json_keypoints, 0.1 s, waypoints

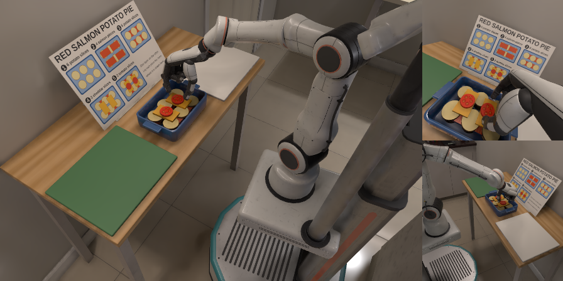R 540 -109 90, 3 26 -96, 99 -11 0, 33, tips 21 29 177, 21 104 178, 9 61 106, -14 57 94, -30 55 84. Base. Camera 97 678 909, 23 -59 -77, -92 -39 3
{"arm": {"points": [536.3, -140.0, 205.3, 513.9, -105.6, 89.5, 566.3, -111.4, 89.6], "thumb": [20.9, 28.7, 176.9], "index": [21.4, 104.1, 178.3], "middle": [9.1, 61.4, 105.6], "ring": [-14.4, 57.5, 93.9], "little": [-30.4, 55.4, 84.4]}, "base": [0.0, 0.0, 0.000]}

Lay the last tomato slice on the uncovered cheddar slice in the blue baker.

{"arm": {"points": [490.3, -108.8, 294.1, 455.0, -96.7, 174.2, 528.3, -104.5, 174.5], "thumb": [20.9, 15.7, 176.9], "index": [21.5, 118.2, 178.4], "middle": [9.0, 61.6, 105.8], "ring": [-14.5, 57.6, 93.9], "little": [-29.9, 55.4, 83.9]}, "base": [-0.1, 0.2, 0.000]}
